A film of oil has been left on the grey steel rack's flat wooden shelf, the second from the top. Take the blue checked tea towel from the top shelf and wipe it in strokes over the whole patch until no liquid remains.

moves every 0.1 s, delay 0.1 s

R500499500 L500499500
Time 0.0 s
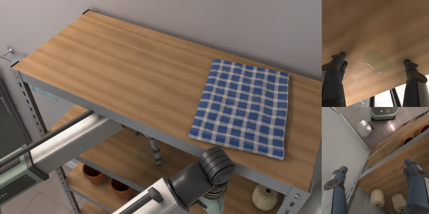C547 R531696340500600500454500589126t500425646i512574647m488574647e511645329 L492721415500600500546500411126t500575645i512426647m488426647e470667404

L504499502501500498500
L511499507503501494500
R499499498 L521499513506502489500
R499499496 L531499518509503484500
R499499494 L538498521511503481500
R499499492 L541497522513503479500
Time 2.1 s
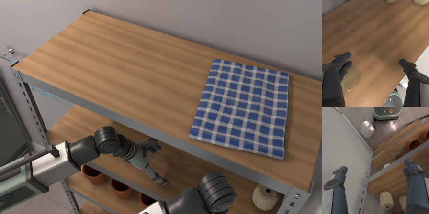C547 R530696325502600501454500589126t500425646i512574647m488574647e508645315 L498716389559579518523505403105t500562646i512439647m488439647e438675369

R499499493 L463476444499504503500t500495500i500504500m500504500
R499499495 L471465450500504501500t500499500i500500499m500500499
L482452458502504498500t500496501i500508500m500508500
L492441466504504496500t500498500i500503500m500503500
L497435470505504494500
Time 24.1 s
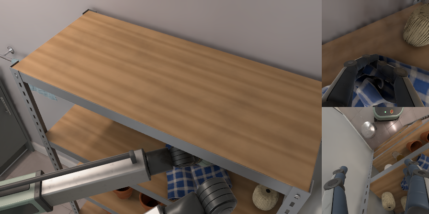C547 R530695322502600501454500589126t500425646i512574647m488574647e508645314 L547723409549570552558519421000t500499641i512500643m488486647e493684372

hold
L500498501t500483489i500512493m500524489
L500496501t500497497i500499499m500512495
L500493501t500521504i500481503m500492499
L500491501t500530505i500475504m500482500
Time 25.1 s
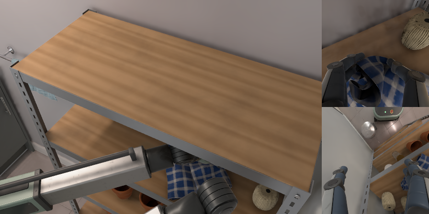C547 R530696322502600501454500589126t500425646i512574647m488574647e508645313 L547718409549569552558518421055t500537645i512465647m488465646e493680372

L473471479507500493500t500489499i500509499m500507499
L463470472508500493500t500481496i500515497m500514497
L454471466507500494500t500500501i500499500m500499500
L447478461t500507501m500495501
L443485459501499499500
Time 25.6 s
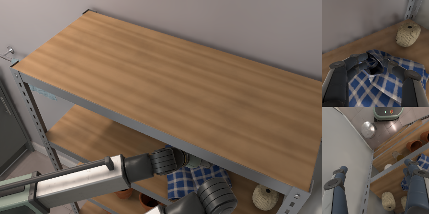C547 R530696322502600501454500589126t500425646i512574647m488574647e508645314 L533706398556559559560521423037t500527645i512473646m488472646e473675358

L442491458498499502500
L442495458496500503500
L442497458495500504500
L441498458495500505500
L441499457494500506500
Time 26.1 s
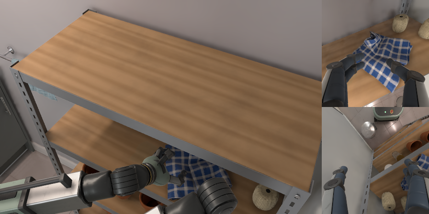C547 R530696322502600501454500589126t500425646i512574647m488574647e508645314 L512703383555561558560520422049t500534645i512467646m488467646e454673346

L443499459494500506500
L451500465495500505500
L462500472496499504500
L477500483
L489499492
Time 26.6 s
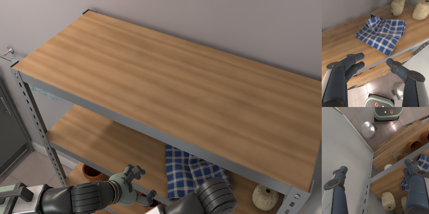C547 R530695322502600501454500589126t500425646i512574647m488574647e508645314 L490703366551568553558518421050t500534645i512467646m488467646e436671336

L497499498499500501500
hold
hold
hold
hold
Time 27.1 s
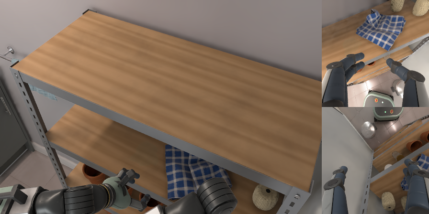C547 R530695322502600501454500589126t500425646i512574647m488574647e508645313 L487703364549570552558518421050t500534645i512467646m488467646e434670335

hold
hold
L500500501
hold
hold
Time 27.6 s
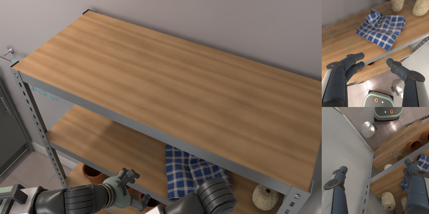C547 R530695322502600501454500589126t500425646i512574647m488574647e508645313 L487703364549570552558518421050t500534645i512467646m488467646e434670335

hold
hold
hold
hold
hold
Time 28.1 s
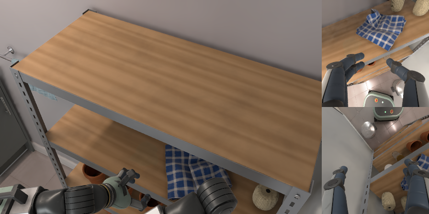C547 R530695322502600501454500589126t500425646i512574647m488574647e508645313 L487703364549570552558518421050t500534645i512467646m488467646e434670335

hold
hold
hold
hold
hold
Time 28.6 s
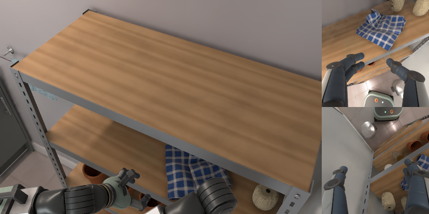C547 R530695322502600501454500589126t500425646i512574647m488574647e508645313 L487703364549570552558518421050t500534645i512467646m488467646e434670335

hold
hold
hold
hold
hold
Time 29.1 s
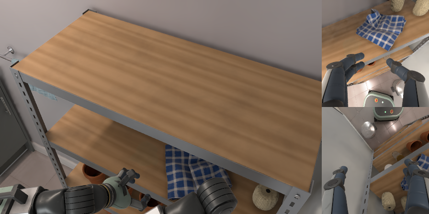C547 R530695322502600501454500589126t500425646i512574647m488574647e508645313 L487703364549570552558518421050t500534645i512467646m488467646e434670335

done
